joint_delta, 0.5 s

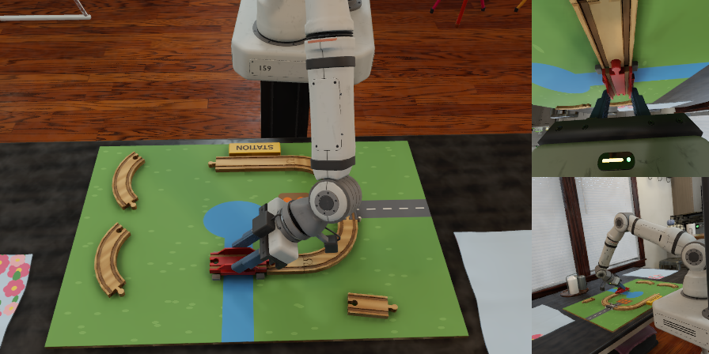R joints -10 59 84 124 -58 -45, 684 -45 46, 8 -71 -70, 99 11 0, 37. Torso joints 509. Camera 1204 45 828, -68 -6 -74, -8 100 0

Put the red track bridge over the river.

R500512495496504507492
